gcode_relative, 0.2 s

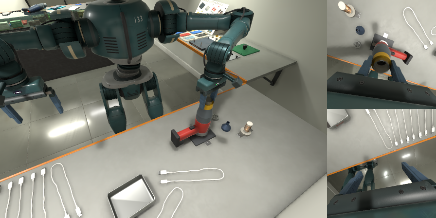R 332 -347 268, 0 0 -100, 0 -100 0, 110. L 432 233 205, 0 0 -100, 26 -96 0, 48. Base. Camera 824 -105 642, -67 26 -69, 37 93 -1

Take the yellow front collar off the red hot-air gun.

T2 G91 G1 X0.1 Y0.0 Z14.1 A0.0 B0.0 C0.0 S38.3
